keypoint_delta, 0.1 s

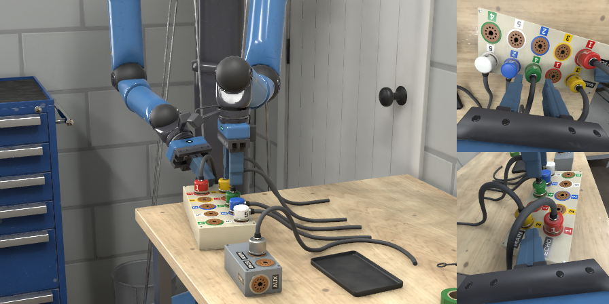R -48 538 1703, 50 50 -71, -81 -1 -58, 0. L 9 488 1573, -1 100 0, -23 0 97, 36. Camera 608, 0 27 96, 100 0 0

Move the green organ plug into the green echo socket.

R500520501500513510493513505 L500519497500500502500501502
